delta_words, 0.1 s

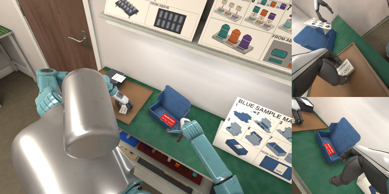R 196 784 451, -9 100 0, 30 3 95, 62, tips 15 8 125, 21 85 125, 4 85 125. L -110 890 686, 4 100 8, -96 1 29, 40, tips 15 -22 124, 21 -77 125, 4 -76 125. Base. Camera 1741, 3 75 66, 100 -3 0

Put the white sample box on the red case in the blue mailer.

R right 0 tipaway 0 open 1t500500500i500500500m500500500 L left 2 up 1 tipleft 1 close 15t500487498i500512498m500507499 B500500500
